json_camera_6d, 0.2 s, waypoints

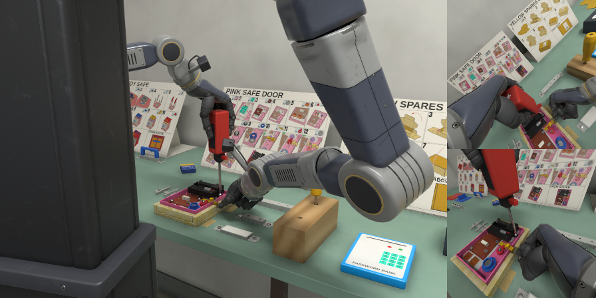R -1 141 994, -61 65 45, 39 -25 89, 0, tips 21 44 81, 17 47 124, 6 44 75, -10 40 66, -22 39 60. L -11 -44 994, 9 98 20, -79 19 -58, 36, tips 13 -21 124, 22 -71 126, 4 -72 126, -12 -61 120, -28 -84 110. Base. Camera 428, -1 -96 -27
{"right": {"position": [-0.001, 0.141, 0.994], "rotation": [-0.690, -0.717, 0.101, 0.388, -0.249, 0.887], "gripper": 0.000, "thumb": [0.021, 0.044, 0.081], "index": [0.017, 0.047, 0.124], "middle": [0.006, 0.044, 0.075], "ring": [-0.010, 0.040, 0.066], "little": [-0.022, 0.039, 0.060]}, "left": {"position": [-0.011, -0.044, 0.994], "rotation": [0.608, 0.102, -0.787, -0.789, 0.192, -0.584], "gripper": 0.036, "thumb": [0.013, -0.021, 0.124], "index": [0.022, -0.071, 0.126], "middle": [0.004, -0.072, 0.126], "ring": [-0.012, -0.061, 0.120], "little": [-0.028, -0.084, 0.110]}, "base": [0.000, 0.000, 0.000]}

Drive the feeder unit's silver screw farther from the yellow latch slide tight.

{"right": {"position": [-0.001, 0.141, 0.994], "rotation": [-0.690, -0.717, 0.100, 0.388, -0.249, 0.887], "gripper": 0.000, "thumb": [0.021, 0.044, 0.081], "index": [0.017, 0.049, 0.125], "middle": [0.006, 0.044, 0.074], "ring": [-0.010, 0.040, 0.066], "little": [-0.023, 0.039, 0.061]}, "left": {"position": [-0.011, -0.048, 0.993], "rotation": [0.607, 0.103, -0.788, -0.789, 0.191, -0.584], "gripper": 0.020, "thumb": [0.019, -0.063, 0.107], "index": [0.020, -0.046, 0.118], "middle": [0.004, -0.058, 0.121], "ring": [-0.010, -0.056, 0.118], "little": [-0.028, -0.084, 0.110]}, "base": [0.000, 0.000, 0.000]}
